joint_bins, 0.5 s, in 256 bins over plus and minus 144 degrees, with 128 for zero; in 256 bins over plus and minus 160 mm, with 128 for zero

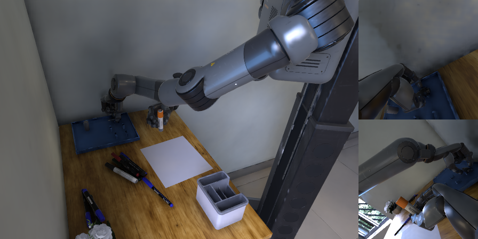R joints -6 12 -14 92 97 -55 -5, 437 6 92, -27 96 -10, 96 27 -5, 12, tips 17 31 123, 25 59 125, 6 60 124, -14 43 56. L joints 50 6 -65 49 37 -36 15, 647 -85 33, 5 5 -100, -72 69 -1, 12, tips 17 -26 123, 25 -66 125, 6 -44 74, -13 -40 67. Torso joints 724. Base. Camera 306 766 625, 6 -83 -56, -99 -11 5

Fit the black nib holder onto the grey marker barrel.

128 128 128 128 128 128 128 0 128 128 128 128 128 128 128 128 128 128 128 128 128 127 128 127 128 129 128 13 128 125 128 128 132 128 128 128 127 128 128 128 128 128 128 128
